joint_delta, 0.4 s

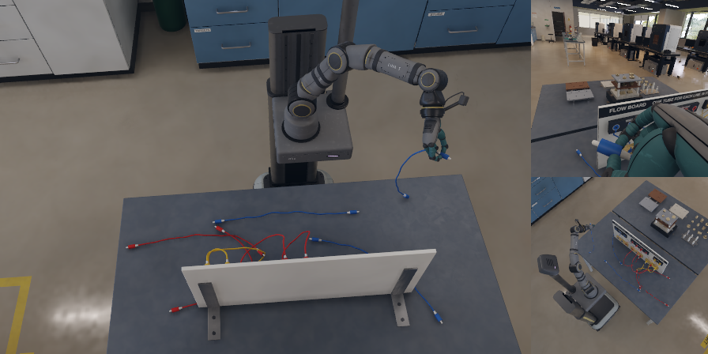R joints -83 23 -47 60 -21 67 103, 476 348 426, 43 45 -78, 72 -69 0, 3, tips 14 27 90, 16 47 91, 6 38 52. Torso joints 573. Base. Camera 1239 -153 1574, -54 0 -84, 6 100 -3

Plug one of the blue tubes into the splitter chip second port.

R481506435681434435665497t502515492i503486491m500500500 B500500500
